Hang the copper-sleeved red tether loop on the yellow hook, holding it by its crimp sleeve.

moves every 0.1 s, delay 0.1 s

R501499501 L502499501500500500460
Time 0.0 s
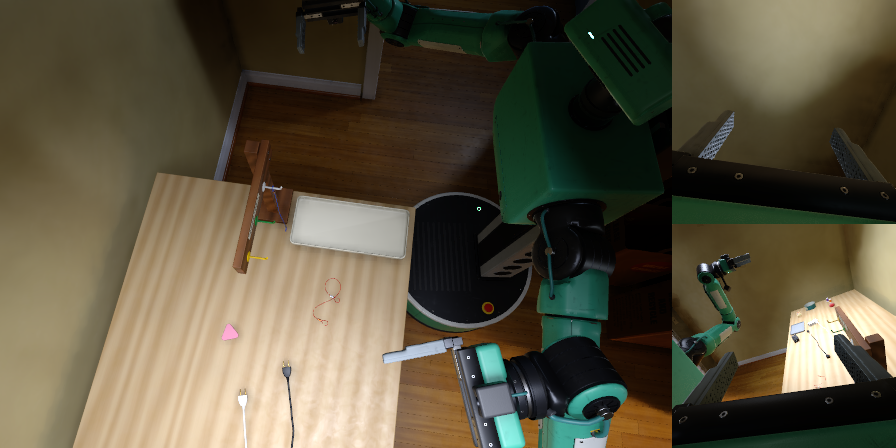C571 R498672404497507400402520504110e547743485 L518635241402507481519506402110e598707205

L498510505505500496460
L492528512512500491460
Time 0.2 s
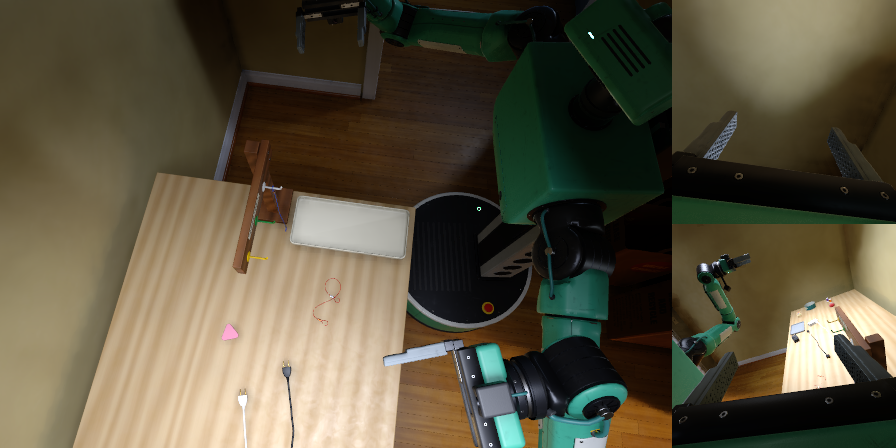C571 R498672404497507400402521504110e547743485 L517638242402512482520510402071e598707205

L488545517519499486468
L487554519523498483500
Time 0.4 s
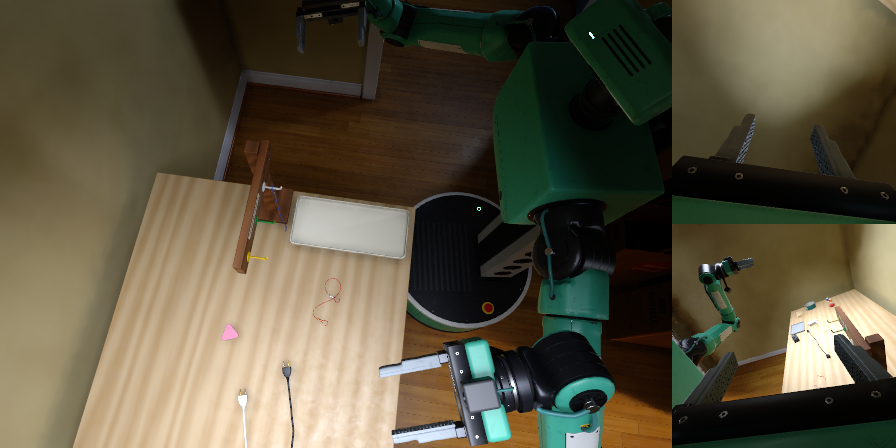C571 R498672404497507400402521504110e547743485 L514645245404521483521519404050e599706205

L489558519524496482500
L492559517524493482500
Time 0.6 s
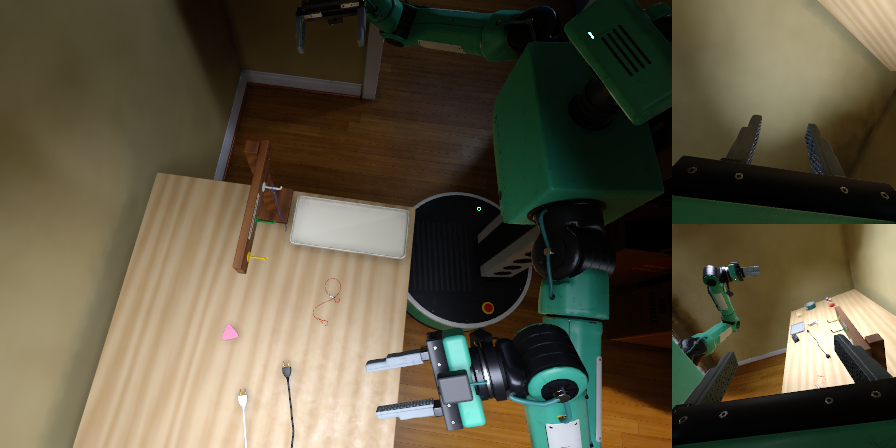C571 R497672404497507400402521504110e547743485 L511658249408536485527533409050e599706205

L494559515524491482500
L496560514524489483500
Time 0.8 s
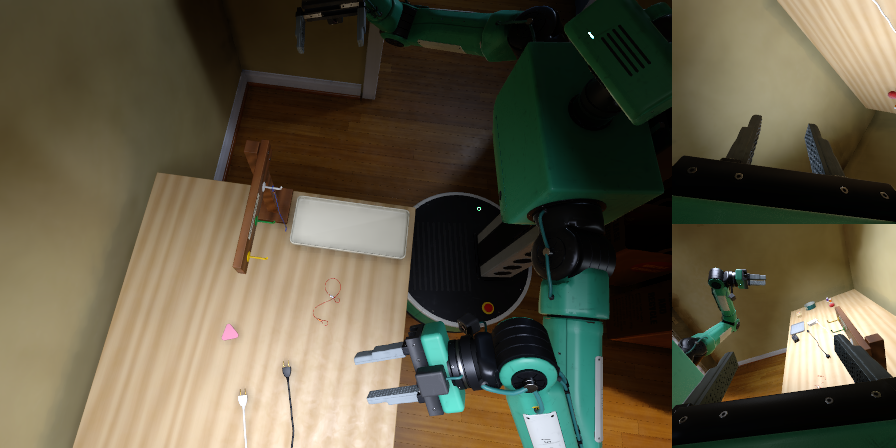C571 R498672404497507400402521504110e547743485 L509673252416552487540546421050e599706205

L497561513524487484500
L498560513524486485500
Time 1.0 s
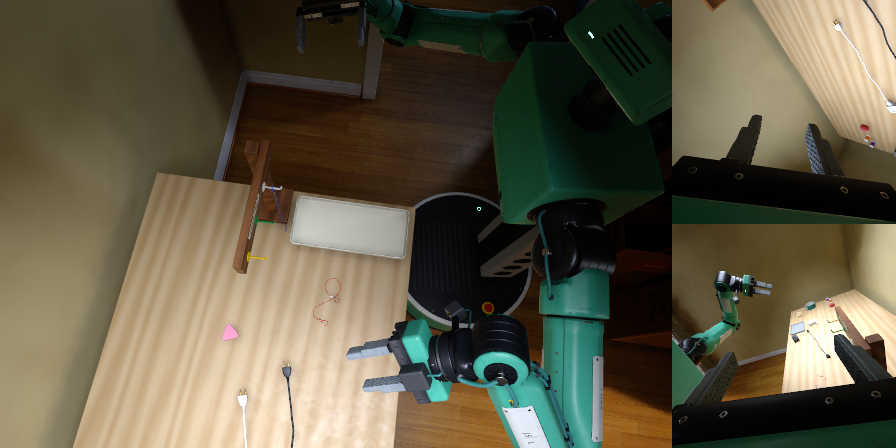C571 R498672404497507400402521504110e547743485 L509683254421561489550552431050e599708205

L498559513523485486500
L498559514523484487500
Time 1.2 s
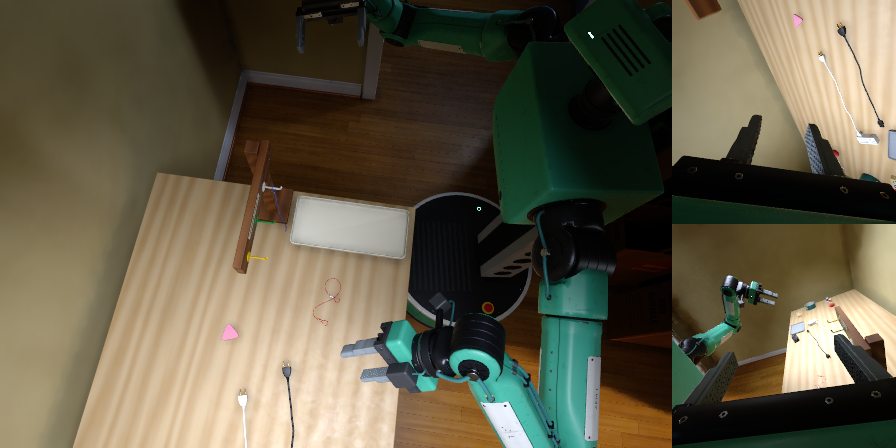C571 R497672404497507400402521504110e547743485 L508696257429570492562557446050e598712206

L498557514522483489500
L496556515522482491500
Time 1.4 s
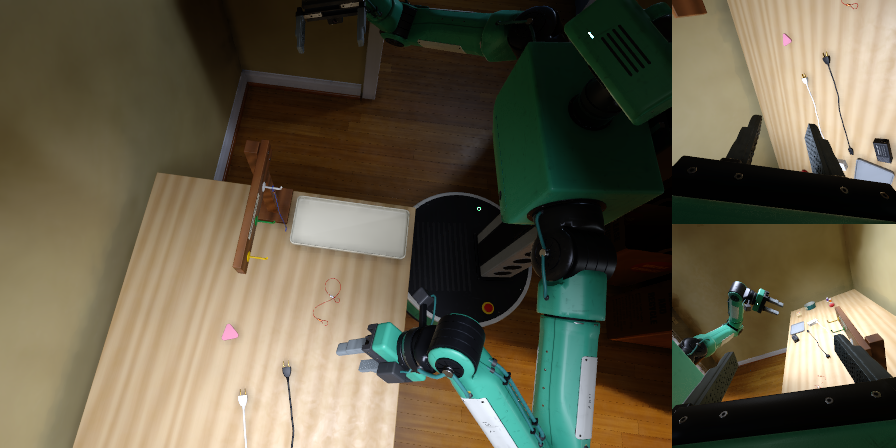C571 R497672404497507400402521504110e547743485 L507708260435576495572559464050e597718207

L494556517523481492500
L493556518523481494500e496545517
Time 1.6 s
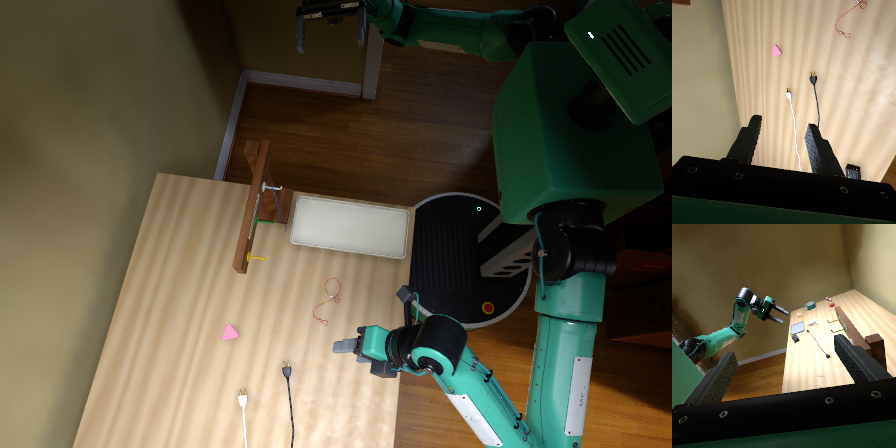C571 R498672404497507400402521504110e547743485 L505720263440580500579559484050e596726210

L492554519522481495500e497550521
L490554520523480496500
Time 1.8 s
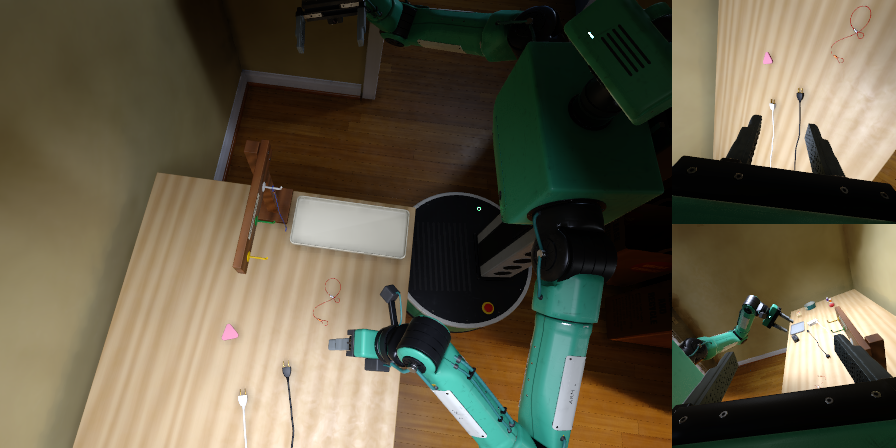C571 R497672404497507400402521504110e547743485 L503732267442582505582557505050e596736214

L488553521523479497500
L488552521523479498500
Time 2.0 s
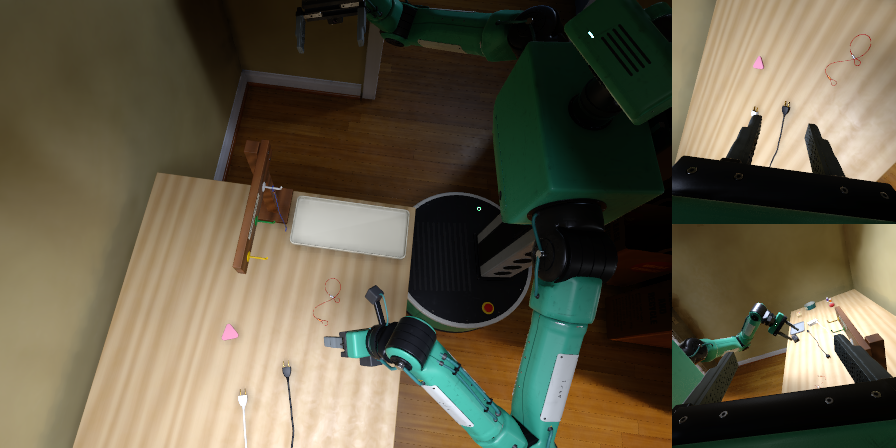C571 R497672404497507400402521504110e547743485 L500743271443582510581553527050e597747219

L488551521522479498500e508551535
L488551520522479497500e509550539
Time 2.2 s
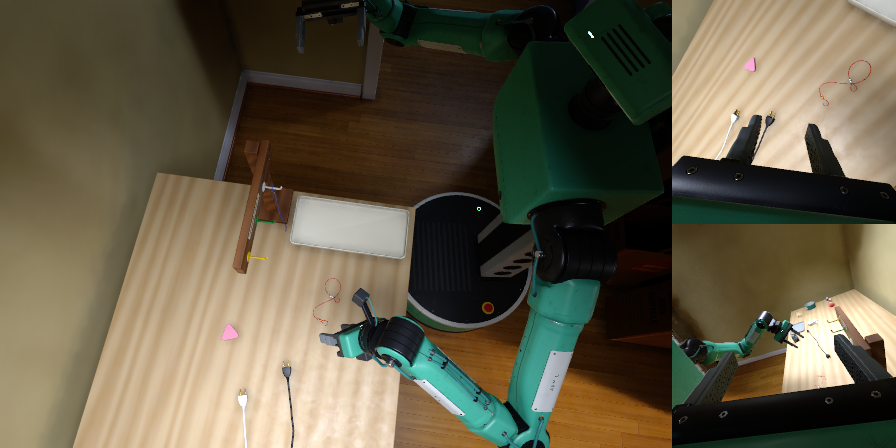C571 R498672404497507400402521504110e547743485 L497754275442580515576546547050e599757226

L488551520522479497500e511547541
L489552519521480497500e514542543
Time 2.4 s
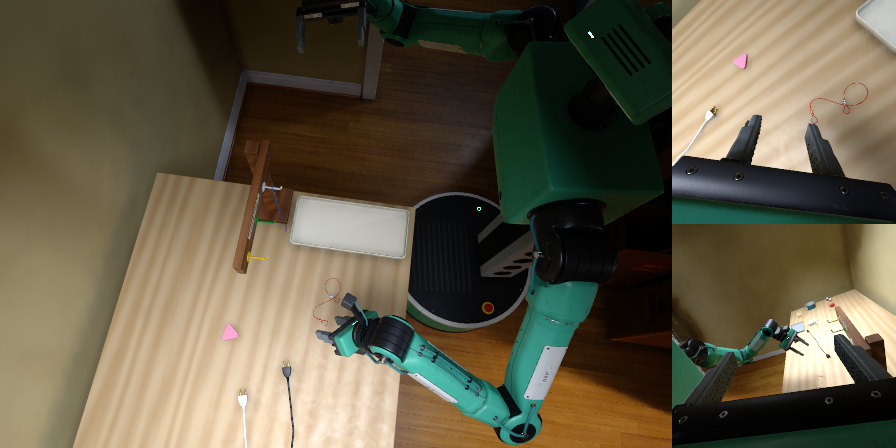C571 R497672404497507400402521504110e547743485 L494768280441578520566532569050e601767235

L491553518521481495500
L493550517520482494500
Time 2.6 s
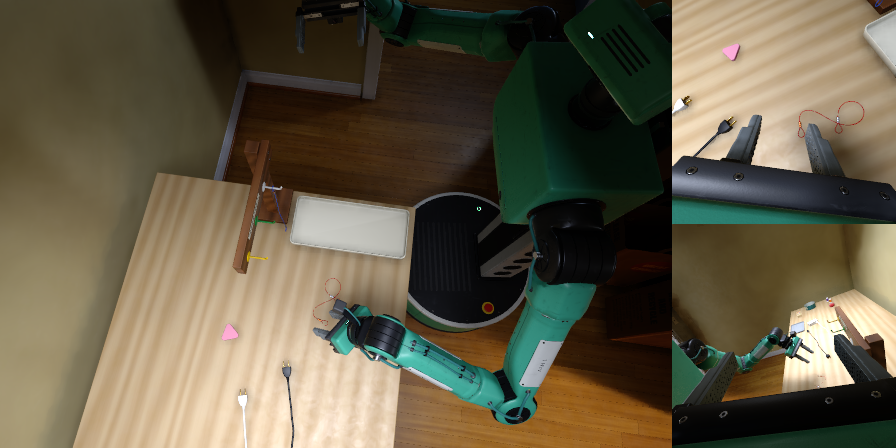C571 R498672404497507400402521504110e547743485 L492779284441577524557518580050e604775244

L495543514517485494500
L498534511514488495500
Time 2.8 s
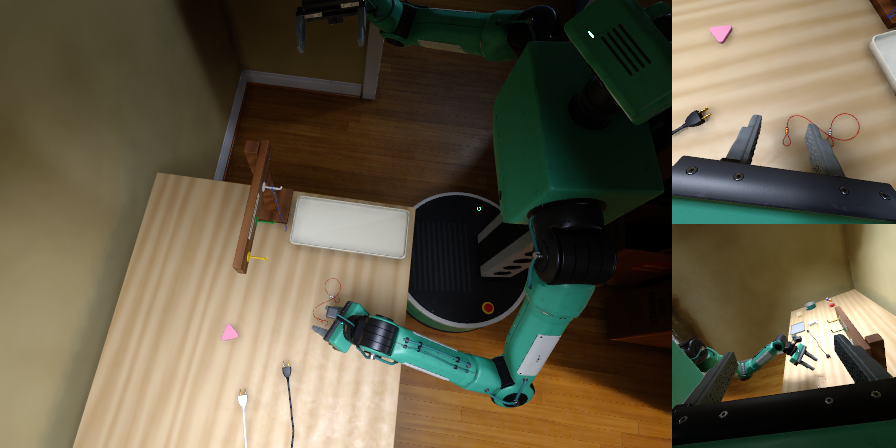C571 R498672404497507400402521504110e547743485 L491786286442577527550508586050e607780251

L499520507508493497500
L501508503503497498500
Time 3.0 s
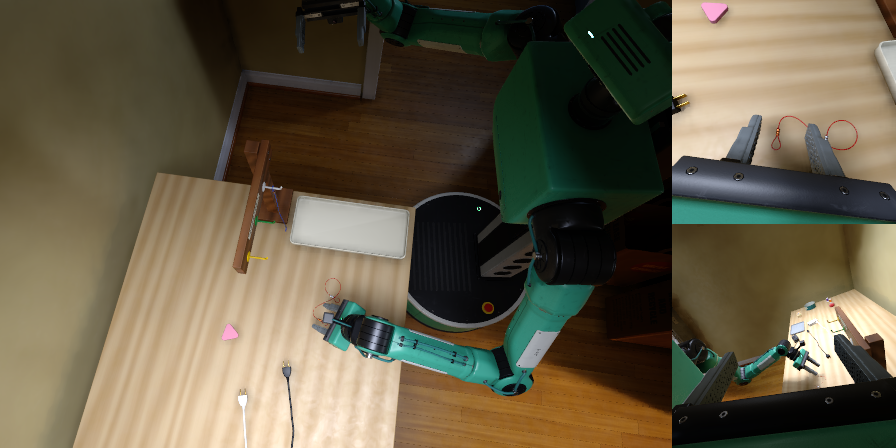C571 R497672404497507400402521504110e547743485 L490791288442576529545501589050e608782255

hold
hold
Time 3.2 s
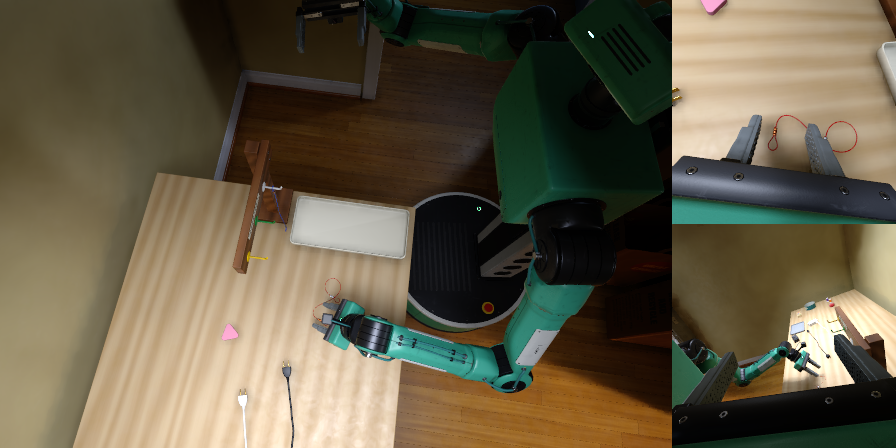C571 R498672404497507400402521504110e547743485 L490792288443577529544500590050e608783255

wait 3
L501498499
hold
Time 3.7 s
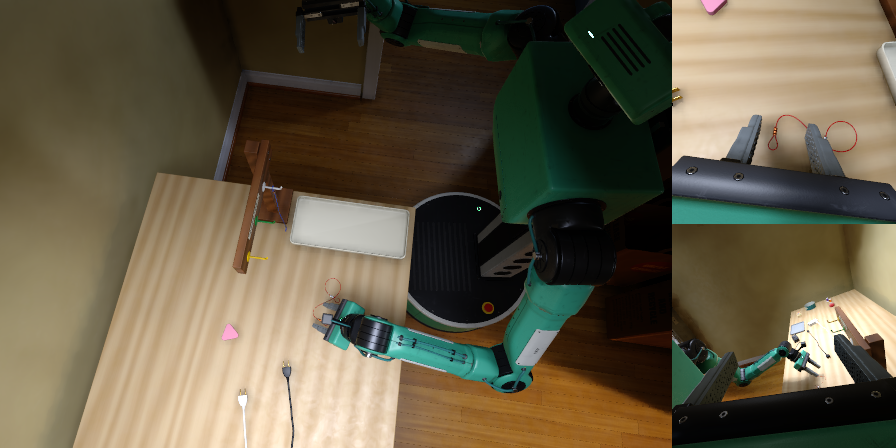C571 R497672404497507400402521504110e547743485 L490791288443577529544500590050e608783255

hold
L501500500500500500468
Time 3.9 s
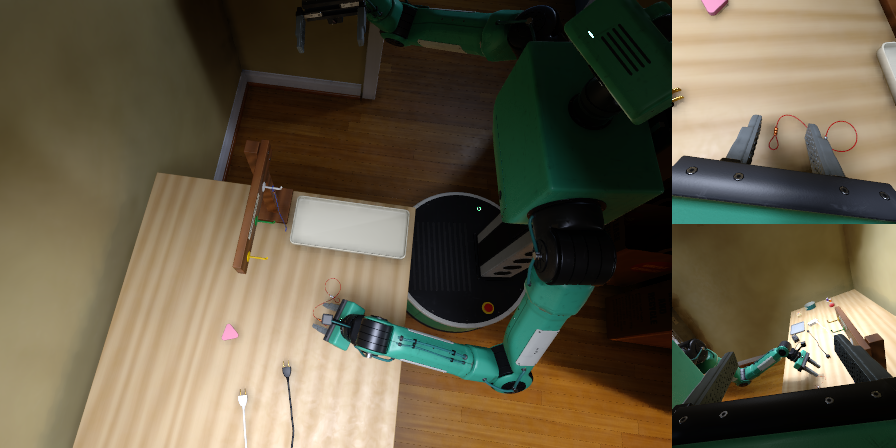C571 R497672404497507400402521504110e547743485 L490791288443577529544500590050e608782255

L498503500
L496508499500501501500
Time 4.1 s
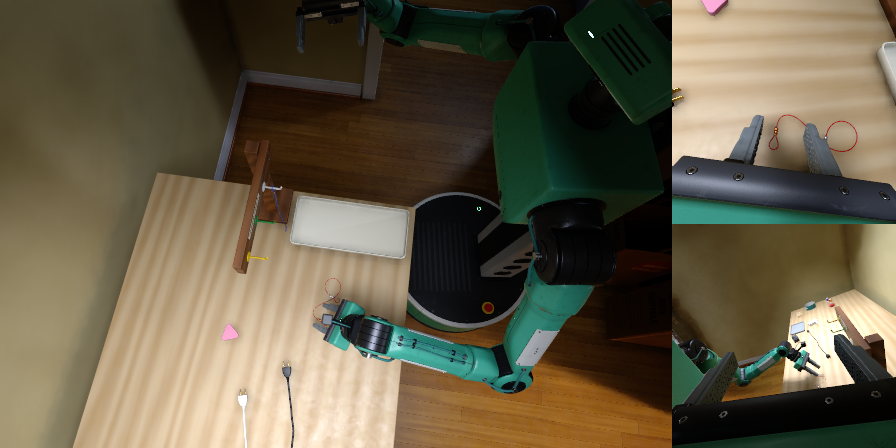C571 R498672404497507400402521504110e547743485 L490792288443577529544500590024e608783255

L495511499
L496513499e498503506
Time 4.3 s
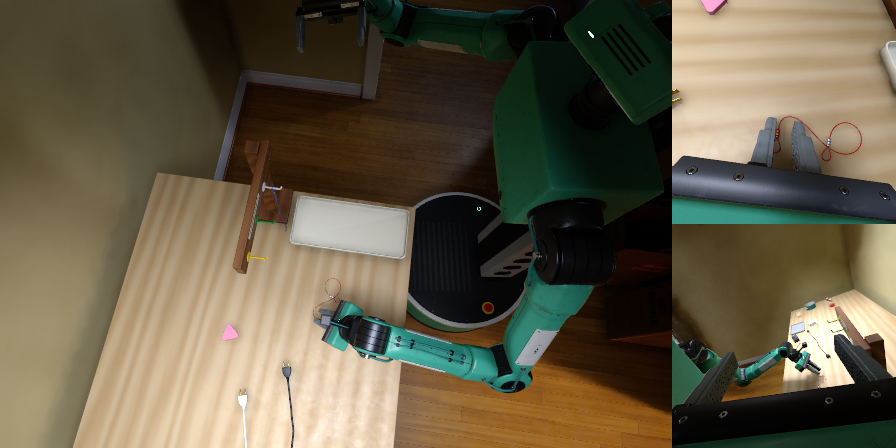C571 R497672404497507400402521504110e547743485 L489794287442576529545500589018e608783256

L497512500501500500500
L499511500
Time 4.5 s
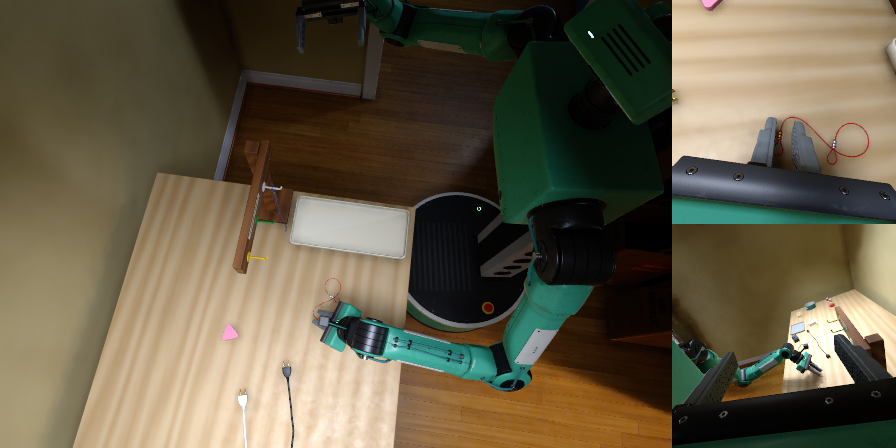C571 R497672404497507400402521504110e547743485 L488797287442576530545500589018e608784257

L500508499
L501507499
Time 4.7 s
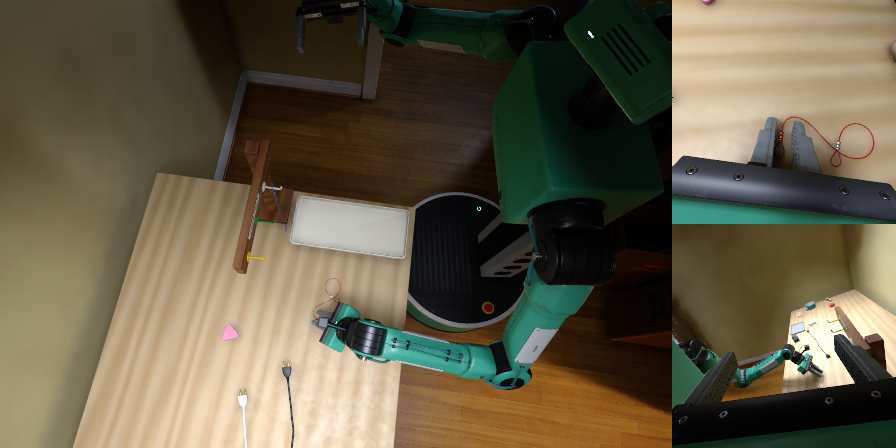C571 R497672404497507400402521504110e547743485 L488799287443576530545499589018e608784257

L501504500
L501503501
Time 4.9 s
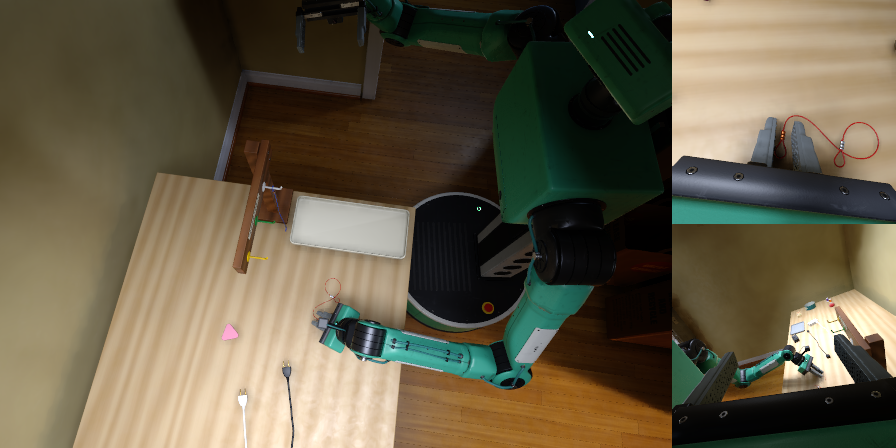C571 R498672404497507400402521504110e547743485 L488800287442576530545499589018e608784257

hold
hold
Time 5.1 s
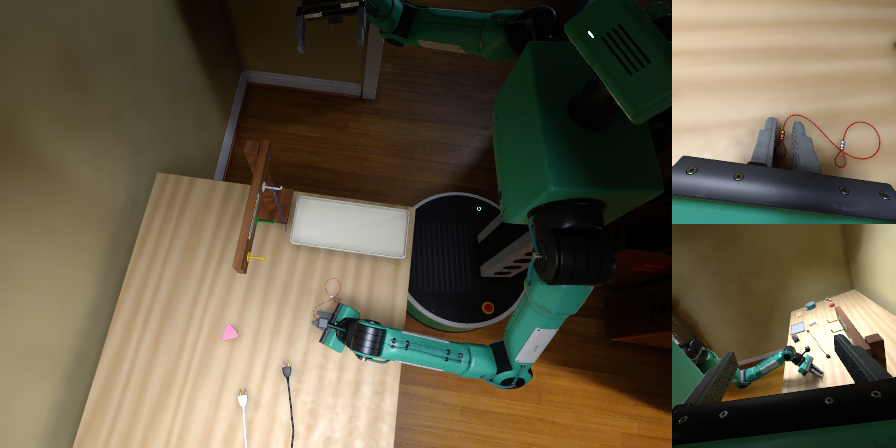C571 R498672404497507400402521504110e547743485 L488801287442576530545499589018e609784258

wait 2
L501500500
L501501500
L501502500
L501499500
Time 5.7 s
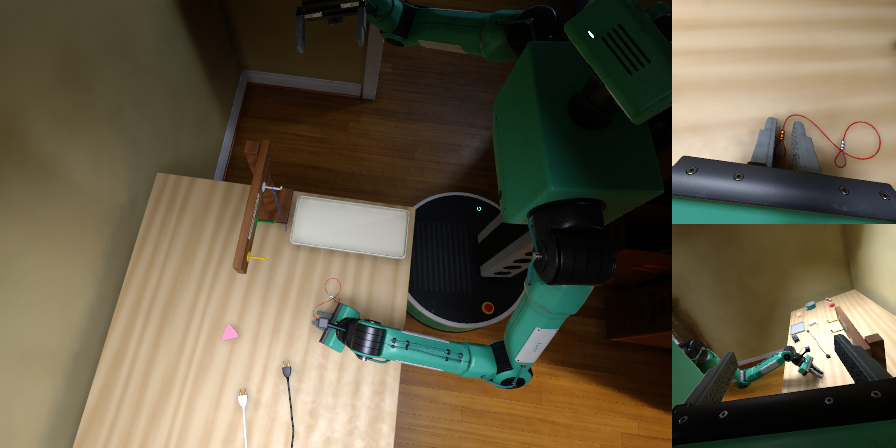C571 R498672404497507400402521504110e547743485 L488801287442576530545500589018e609784258

hold
hold
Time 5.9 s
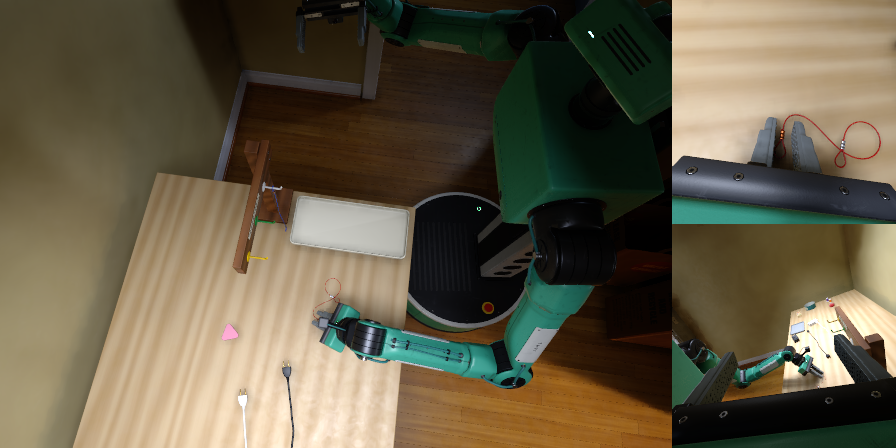C571 R497672404497507400402521504110e547743485 L488801287442576530545499589018e609784258

hold
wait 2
L501499500500500500482
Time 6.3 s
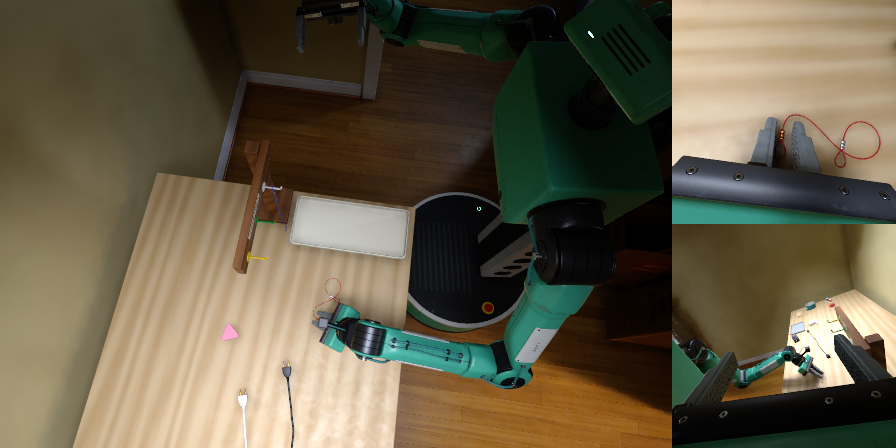C571 R498672404497507400402521504110e547743485 L488801287442576530545499589018e609784258

hold
hold
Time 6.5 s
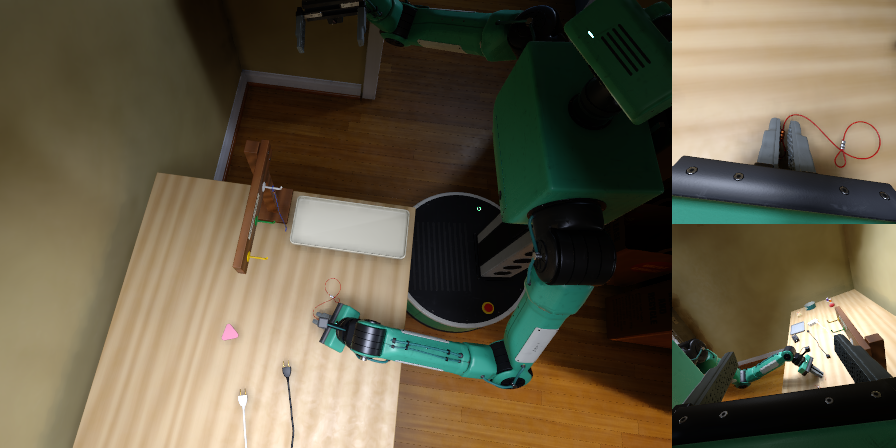C571 R497672404497507400402521504110e547743485 L488801287443576530545499589004e609784258

hold
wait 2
L500491500
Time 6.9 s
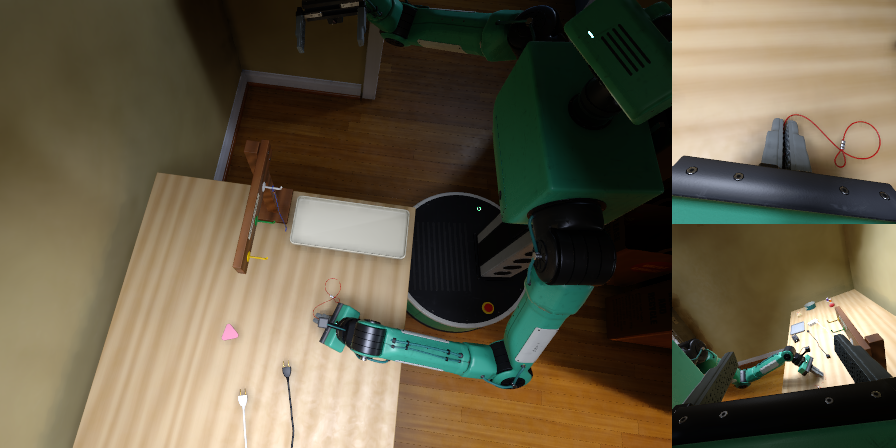C571 R497672404497507400402521504110e547743485 L488801287443576530545499589004e609784258

L500481500499501501500
L500469502498504502500
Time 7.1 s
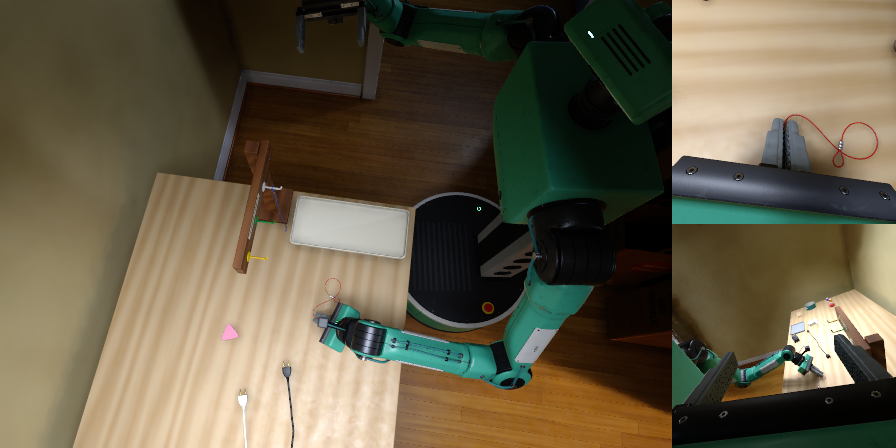C571 R497672404497507400402521504110e547743485 L487797287442576530546500589004e607783257

L501461504497508503500
L500455507495513505500
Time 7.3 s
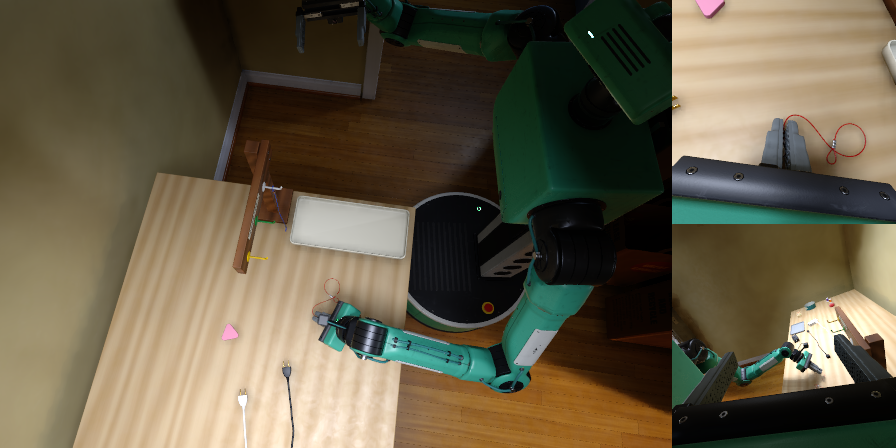C571 R498672404497507400402521504110e547743485 L487790288442576531550503587004e605781253

L500454508493516506500e478485481
L499455509493517506500e476485482
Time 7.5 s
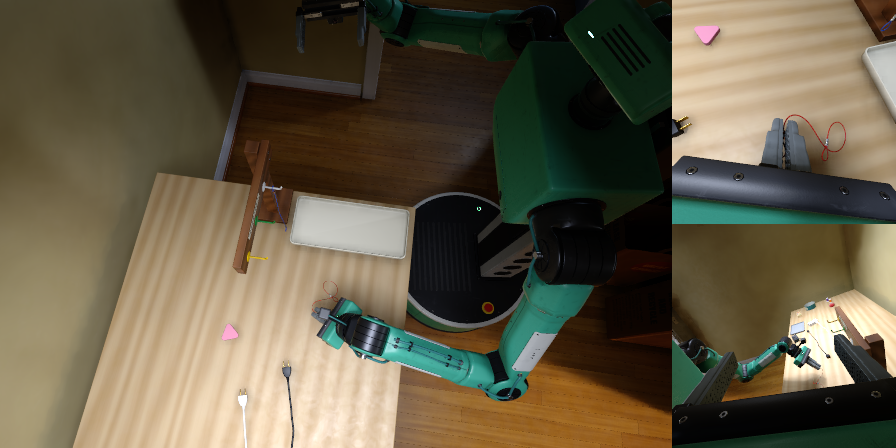C571 R497672404497507400402521504110e547743485 L487780290443575533559510580004e601778249

L499455510493517506500e474484483
L499455512493517507500
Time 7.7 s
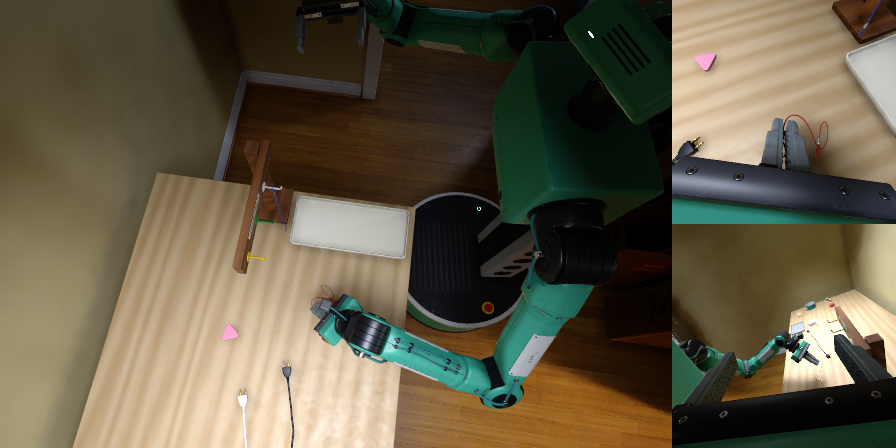C571 R497672404497507400402521504110e547743485 L487771292444574536568516572004e596775245

L499455513492517507500
L499455513492517507500
